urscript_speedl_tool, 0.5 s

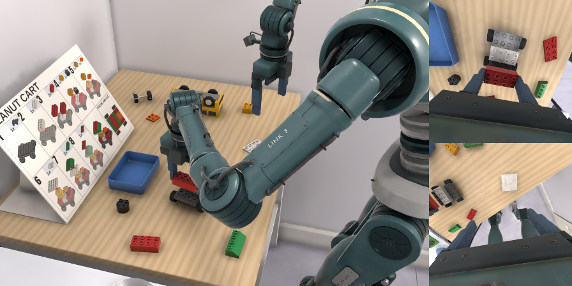R 143 626 1039, 0 100 0, 61 0 79, 110. L -62 751 876, 0 100 -1, 88 0 -48, 63. Base. Camera 840, 0 59 81, 100 -1 0

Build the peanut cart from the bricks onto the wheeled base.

speedl(in_tool([0.000, 0.000, 0.000, 0.00, 0.00, 0.00]), a=5) # right
rq_move(0) # right
speedl(in_tool([0.000, 0.001, 0.013, 0.00, 0.00, 0.00]), a=5) # left
rq_move(138) # left
set_base([0.000, 0.000, 0.000])
